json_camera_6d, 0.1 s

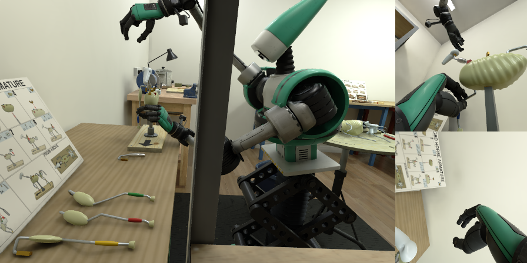R -221 -326 864, -52 54 66, -82 -10 -56, 30, tips 15 25 125, 24 69 125, 6 69 126, -10 40 66, -21 39 59. L -229 -76 996, -100 -9 -5, -9 71 70, 1, tips 14 -38 124, 23 -53 126, 6 -54 125, -11 -43 56, -22 -42 51. Base. Camera 1190, 7 -96 -26
{"right": {"position": [-0.221, -0.326, 0.864], "rotation": [0.238, 0.836, -0.494, -0.820, -0.099, -0.564], "gripper": 0.030, "thumb": [0.015, 0.025, 0.125], "index": [0.024, 0.069, 0.125], "middle": [0.006, 0.069, 0.126], "ring": [-0.010, 0.040, 0.066], "little": [-0.021, 0.039, 0.059]}, "left": {"position": [-0.229, -0.076, 0.996], "rotation": [0.026, -0.703, 0.711, -0.095, 0.706, 0.702], "gripper": 0.001, "thumb": [0.014, -0.038, 0.124], "index": [0.023, -0.053, 0.126], "middle": [0.006, -0.054, 0.125], "ring": [-0.011, -0.043, 0.056], "little": [-0.022, -0.042, 0.051]}, "base": [0.000, 0.000, 0.000]}

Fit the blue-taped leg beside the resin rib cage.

{"right": {"position": [-0.221, -0.326, 0.864], "rotation": [0.238, 0.836, -0.494, -0.820, -0.100, -0.564], "gripper": 0.030, "thumb": [0.015, 0.025, 0.125], "index": [0.024, 0.069, 0.125], "middle": [0.006, 0.069, 0.126], "ring": [-0.010, 0.040, 0.065], "little": [-0.021, 0.039, 0.059]}, "left": {"position": [-0.228, -0.071, 0.997], "rotation": [0.026, -0.703, 0.711, -0.095, 0.706, 0.702], "gripper": 0.000, "thumb": [0.016, -0.050, 0.120], "index": [0.022, -0.047, 0.124], "middle": [0.006, -0.049, 0.122], "ring": [-0.011, -0.043, 0.056], "little": [-0.022, -0.042, 0.051]}, "base": [0.000, 0.000, 0.000]}
